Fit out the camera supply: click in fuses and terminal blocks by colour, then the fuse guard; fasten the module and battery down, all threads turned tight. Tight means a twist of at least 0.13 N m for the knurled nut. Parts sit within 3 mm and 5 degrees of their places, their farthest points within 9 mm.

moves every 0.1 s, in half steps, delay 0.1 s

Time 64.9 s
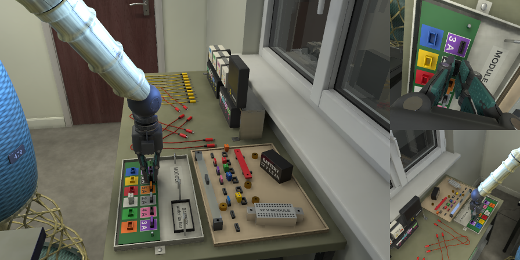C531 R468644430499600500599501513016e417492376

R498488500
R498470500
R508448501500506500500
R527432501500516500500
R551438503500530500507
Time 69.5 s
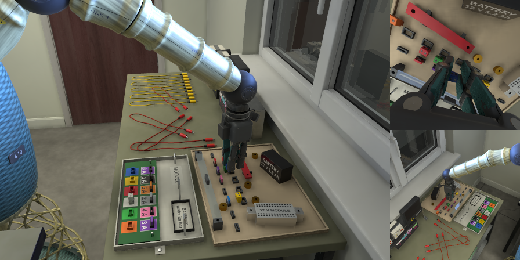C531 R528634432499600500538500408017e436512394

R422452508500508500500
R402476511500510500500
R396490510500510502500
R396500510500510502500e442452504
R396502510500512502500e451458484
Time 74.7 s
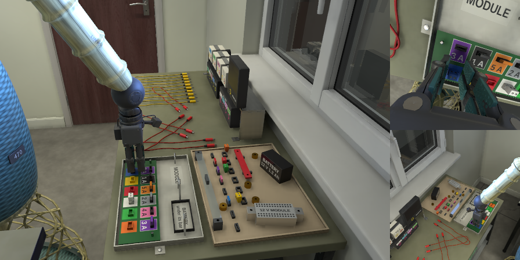C531 R456643439499600500513500401028e403485399

R500490502
R500468500
R512448498500492500500
R535434494500476500500
R563442489500456500500
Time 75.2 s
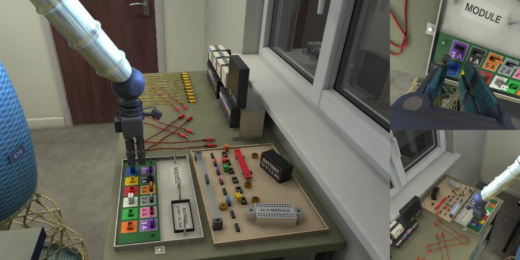C531 R458635439499600500518500402028e400483396

R589466484500438500500
R602490482500428500500
R609500483500424500500e589558417
R606500481500424498503e586564422
R604500482500424498500
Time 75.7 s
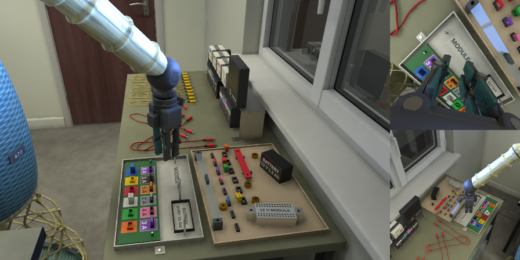C531 R483629435498600500572501430028e415491375

R605500484500424498500
R607502483500424500500
R604508482502426500500
R600518482502428498500
R579528486500444498500
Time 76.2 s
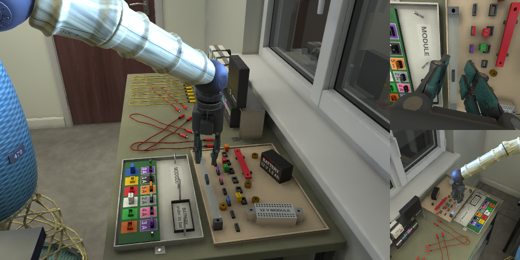C531 R511630429498600500600502493031e435511358

R544540494500468498500e535550492
R516536499500488498500e520528497
hold
R498502502
hold
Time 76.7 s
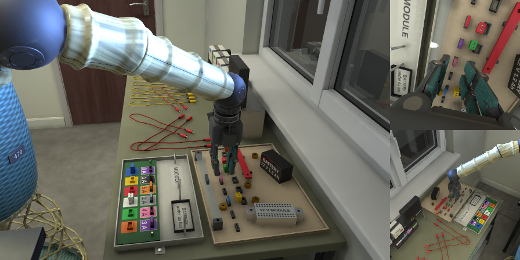C531 R520636428498600500599502515031e443522355

hold
hold
R500516502500500500484
R500532502
R500536502
R500530502
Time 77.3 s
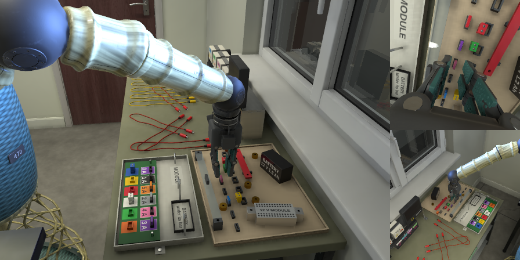C531 R520640428499600500599501515016e444524356

R498520502
R500516500
R500510498
R500506500
hold
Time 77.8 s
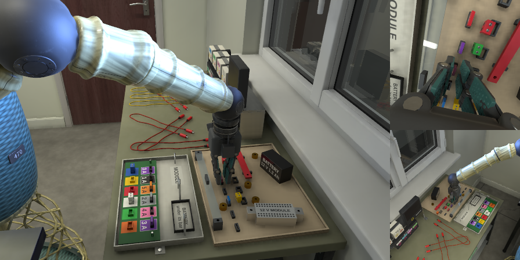C531 R520646428498600500599502515015e446526357

R500500500500500498485
hold
hold
hold
hold
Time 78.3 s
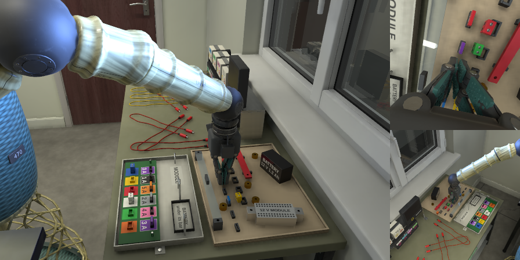C531 R520646428499600500599501515004e446526357

hold
R500476500
R498452500
R491422495e474468480
R480412489500500502500
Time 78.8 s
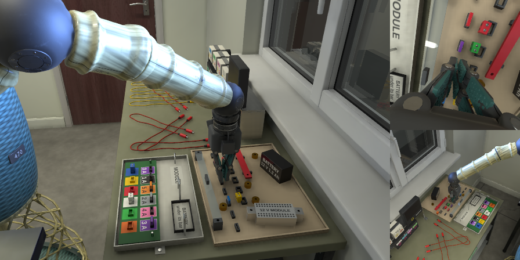C531 R520641428500600500599500515004e444523357

R452430470
R425460452
R410484441
R408496439
R406502439500502502500e442466437
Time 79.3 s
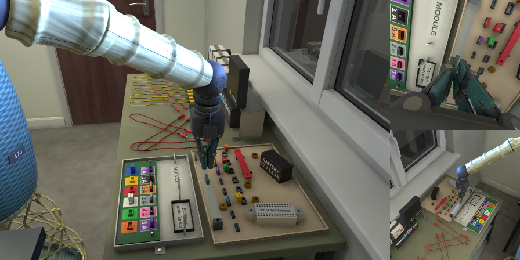C531 R505626419500600500599500514004e431510345

R406502439e440470437
R406504437e439472440
R408510441498502502500e442476445
R422534451e463488462
R442560461e488502480
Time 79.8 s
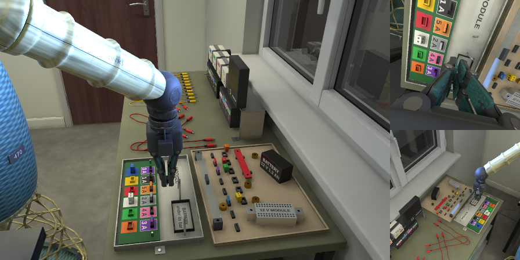C531 R480627403500600501599500513004e414502328

R470568479e514512498
R489556494e524514510
R498532500e516508509
Re505502503
hold
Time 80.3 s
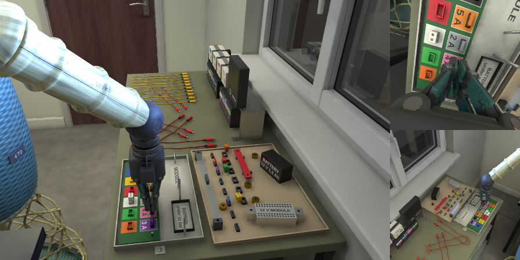C531 R472641397498600500599502513004e416504327

hold
hold
hold
R500506502
R501512506
R501514506
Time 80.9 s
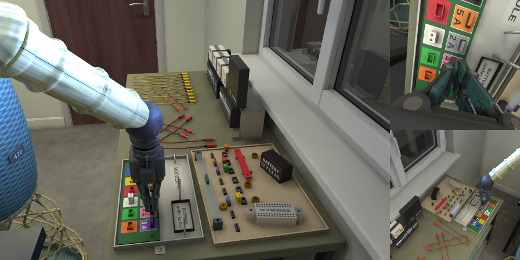C531 R472642398499600500599501513004e416504328

R500514502
R500516500
R500520500
R500534500
R500544500500500500500
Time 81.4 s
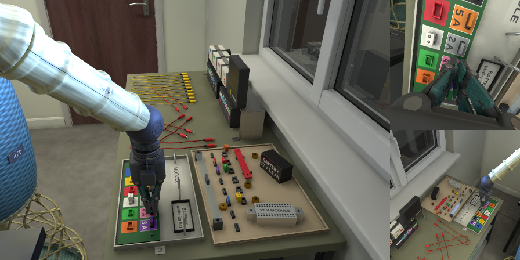C531 R472643398499600500599501513004e418504329

R500538500
hold
hold
R500518500
R500506500
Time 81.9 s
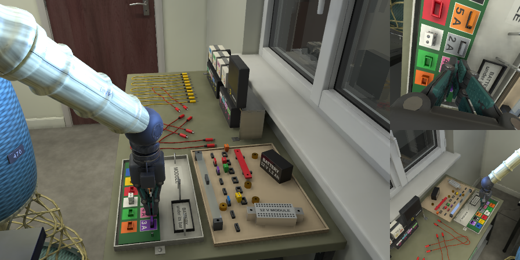C531 R472645398500600500599501513004e418505330

R500500500e501504494
R500498500
hold
hold
R500496502500500500510
hold
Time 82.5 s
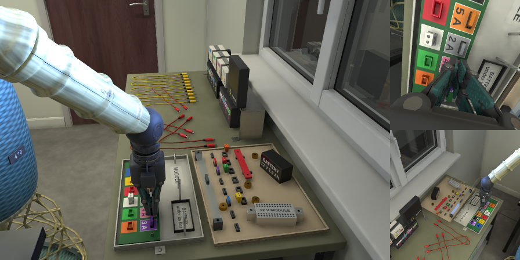C531 R472645398499600500599501513004e418505329

hold
R500500500
R500490500
R500470500
R505448507
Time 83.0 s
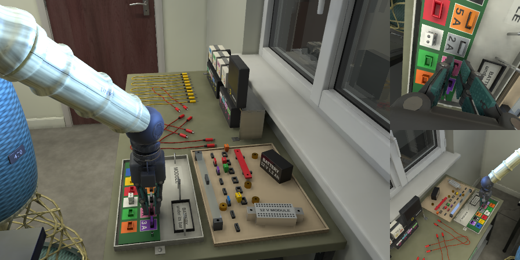C531 R472644398499600500599501513016e417504329

R518430519
R538438540500500500504
R556462561500502500500e531506539
R568486573500502500507e552520554
R572498577
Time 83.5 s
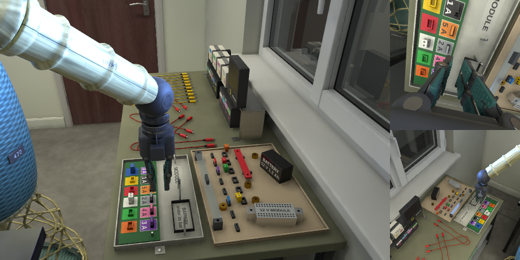C531 R480629406499600500599501512020e416502332

R572500575500502500503
R570500575
R572502577500500500504
R572502577
R572502575502502498503e548538563
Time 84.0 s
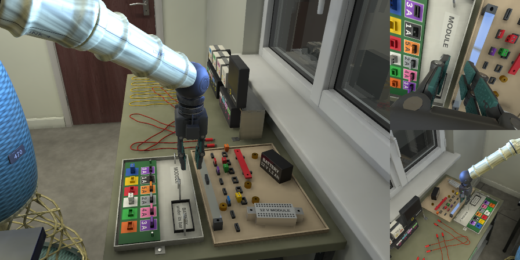C531 R499629426498600499599502511031e431509350

R572500575e545542561
R572504573502502498503e544544567
R570512573e543548570
R555522559e537546559
R532534533e527536536
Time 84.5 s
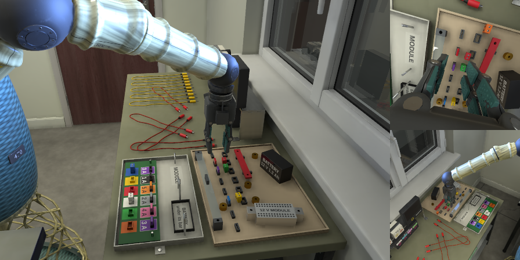C531 R519630446498600500600502510038e444521368

R514530512500502498500
hold
R500502500
hold
hold
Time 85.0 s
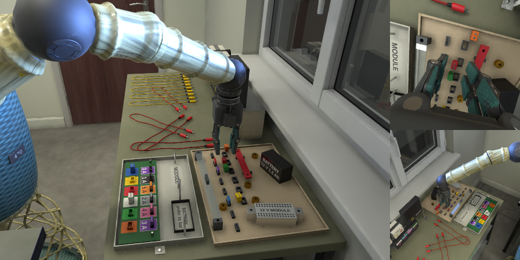C531 R524635451499600500600501509038e448526374

hold
R498500500500500500483
hold
hold
hold
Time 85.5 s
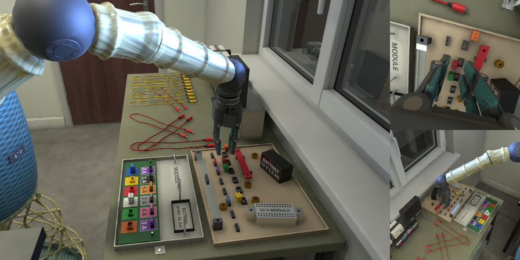C531 R524636451499600500600501509021e448526374

R500502500
R502516502500498500500
R504532501
R504536499
R502530500
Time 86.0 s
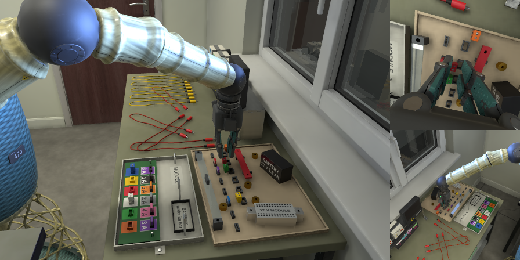C531 R524640451499600500599501510021e449528374

R500524500
R500518500
R500512500
R498506500
hold
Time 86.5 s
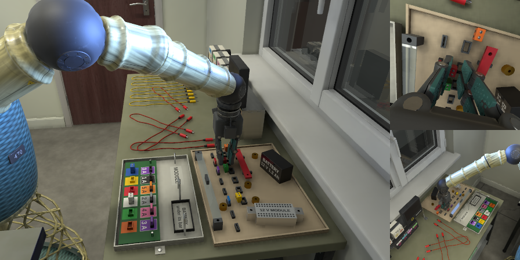C531 R524645450499600500600501510021e450531375

hold
R500500500500500500479
hold
hold
hold
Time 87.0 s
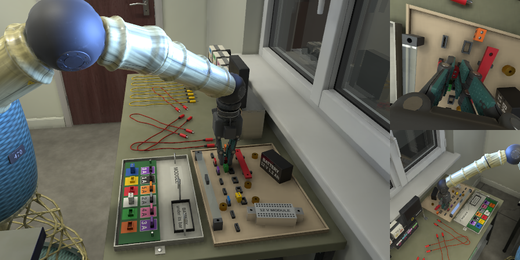C531 R524645451499600500600501510012e451531375

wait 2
R500478500
R498454500
R494426499e481468485
R485412495e473458476
R457428477
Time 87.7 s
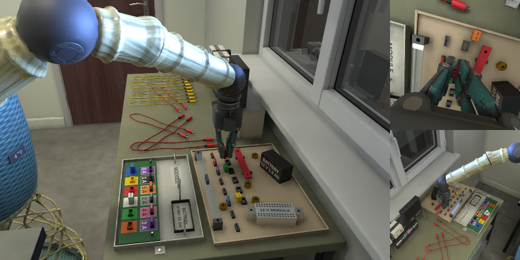C531 R524636451499600500600501510012e448526374

R425454465
R407478457500498502500
R405494456500498502500
R405502454
R403502454e452460448
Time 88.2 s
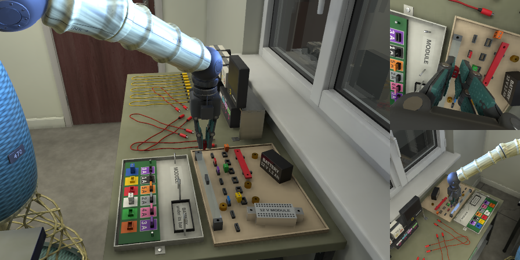C531 R505625442500600500599500511012e435511362

R401500455498498502500
R403500454
R403500454500498502500
R403502454
R405506454e450472456
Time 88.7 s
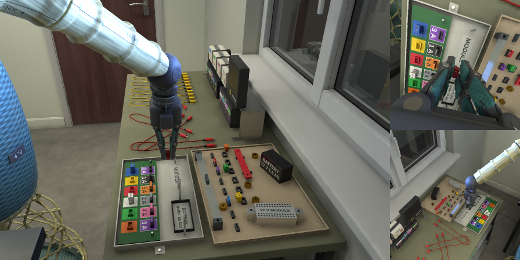C531 R478625430499600500599501512012e421499349

R409514455498498502500e455478463
R425540465e476488482
R445562475e503500504
R473566486e520508519
R491552497500500500500e524512522
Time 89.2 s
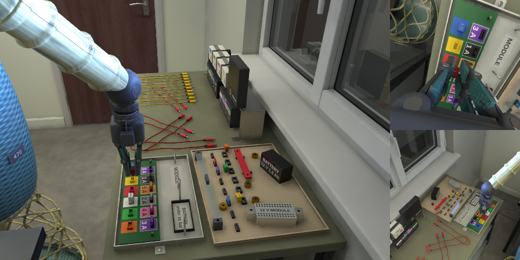C531 R457633420499600500599501513012e412494343

R498530500
hold
hold
hold
hold
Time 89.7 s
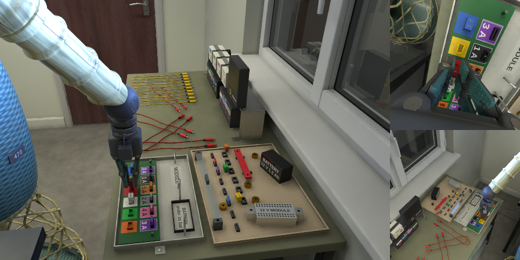C531 R455640419499600500599501513012e416496346

hold
R500504500
R500510498
R500512498
R500512500
R500512500
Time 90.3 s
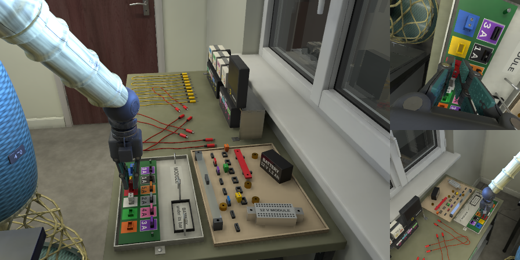C531 R456642419499600500599501513012e416496347

R500512500
R500510502
hold
hold
R500492502
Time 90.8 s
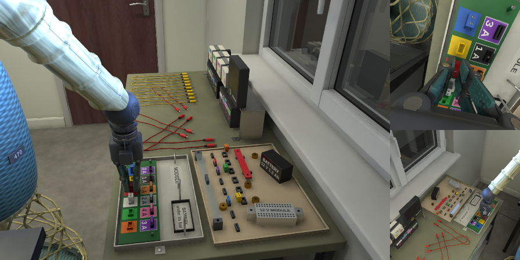C531 R456644418499600500599501513012e418497348

R498484502
R500486502
R500492502
R500512502
R500522500
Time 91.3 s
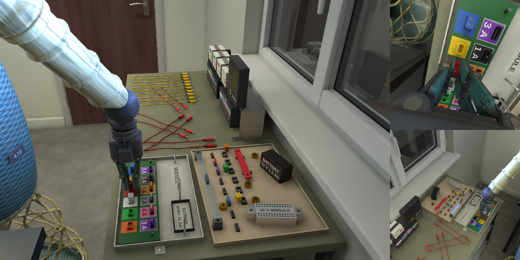C531 R456642419499600500599501513012e417496347

R500528500
R500526502
R500530502
R500534502
hold
hold
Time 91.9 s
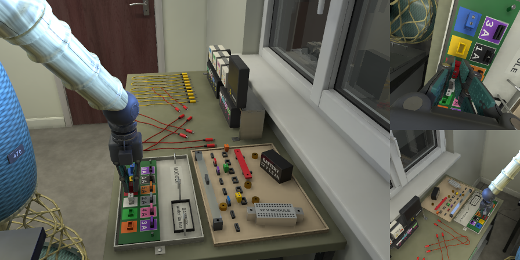C531 R455644418500600500599500513012e418496349

R500518502
R500504502
R500498502
R500494502
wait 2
R500494502500500500511
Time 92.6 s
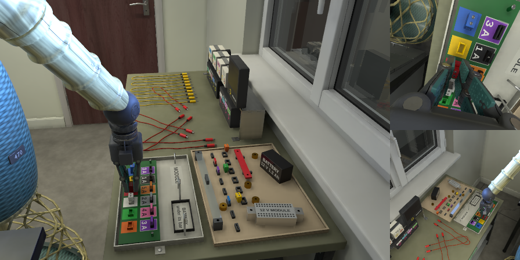C531 R456644418499600500599501513012e417497348

hold
hold
hold
R500490502e498500490
R498470502e486494480
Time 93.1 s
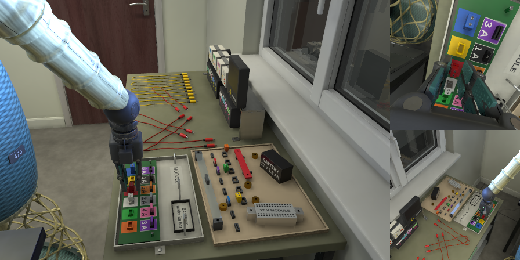C531 R456643419499600500599501513023e417496348

R511448504500506500500e476488480
R532434511500520500500e476484490
R560442520500536500505e490488514
R582470528498550500500e514498544
R597490534498558500508e530508564
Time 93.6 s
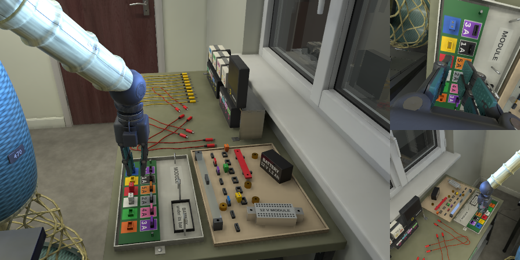C531 R462630421499600500600501498023e413493346

R602498535500560500500e535512571
R599500533500560500503
R599500533500560498500
R600500535500562498500
R599500533500562498503
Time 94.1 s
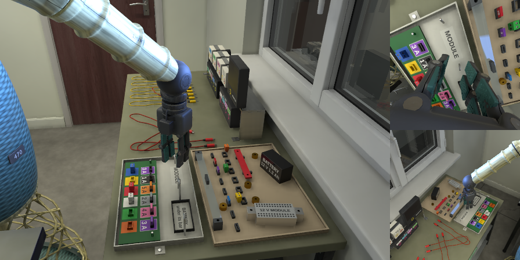C531 R489629430498600500584501446034e422497364

R599500533500560498506
R599502533500560498500
R599506533500560498503e540544564
R597512532502558498500
R578524525502548498500
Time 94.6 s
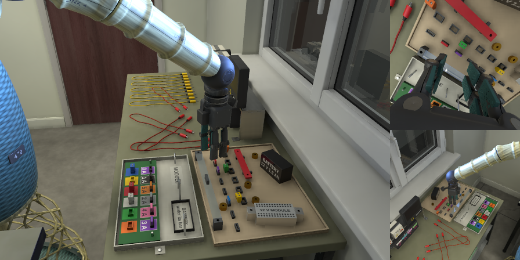C531 R516629439498600499541500409044e432506384

R545534514500528498500
R517532507500512498500
hold
hold
hold
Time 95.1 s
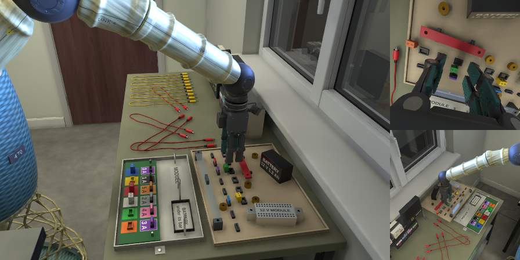C531 R528635442498600500517500402044e439515392

hold
R500518500500498500484
R500534498
R500540498
R502530500
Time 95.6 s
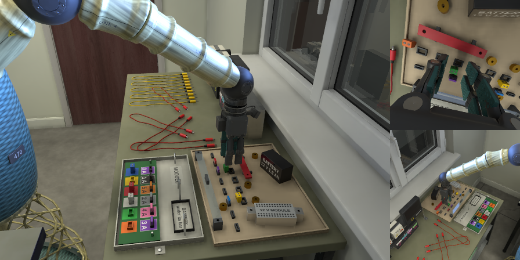C531 R528639442499600500518500402029e440517392

R500522500
R500518500
R500512500
R500506500
hold
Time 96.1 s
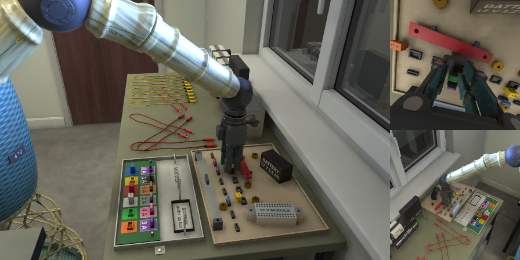C531 R528645442499600500518500402028e442519393

R500500500500500500472
hold
hold
hold
hold
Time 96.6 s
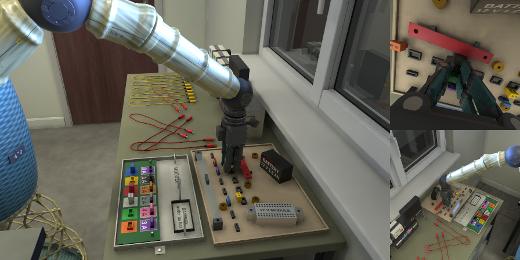C531 R528646442499600500518500402017e442520393

hold
R498478500
R498452500
R493422495
R484410489
R456426471
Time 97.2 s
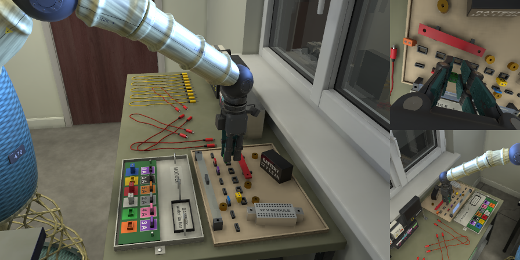C531 R527634441499600500518500402017e439515392

R428458450e445434455
R414482438500502500500e442436449
R409494435e443444451
R410500437498502502500e443450455
R410500437498504502500e444452457
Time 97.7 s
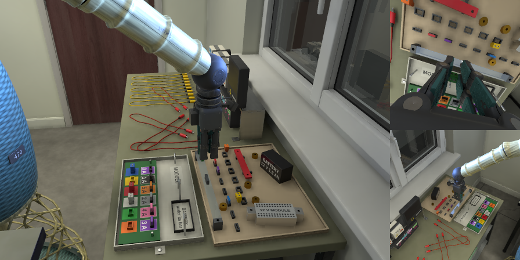C531 R507625427500600501517501402017e423498381

R409502435
R407502435
R407502435498502502500
R409500435498504502500
R412502436
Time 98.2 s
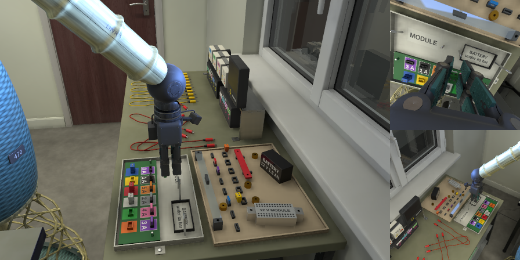C531 R482625410500600500515500401017e407485370

R414512438500502500500
R426538448
R444560461498502502500
R472566481
R493554495
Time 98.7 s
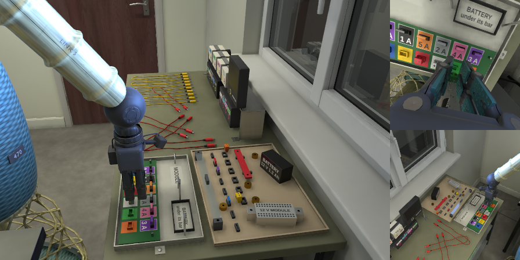C531 R463634397499600500513500401017e397480364

R500532500
hold
hold
hold
R500504502e505504493
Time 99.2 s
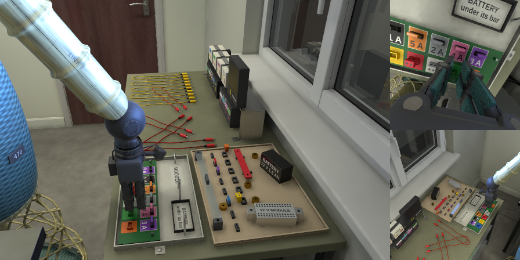C531 R462640396499600500513500401017e402483366

R500510502
R500512500
R500512500
R500516500
R500520500
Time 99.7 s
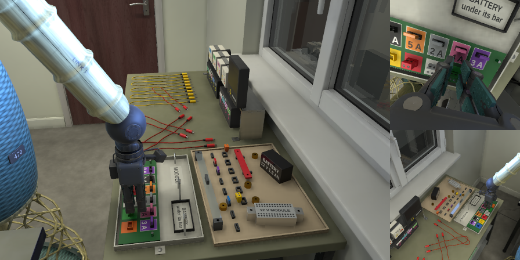C531 R462643397499600500513500401017e404484366

R500520500
R500526500
R500530500
R500534500
hold
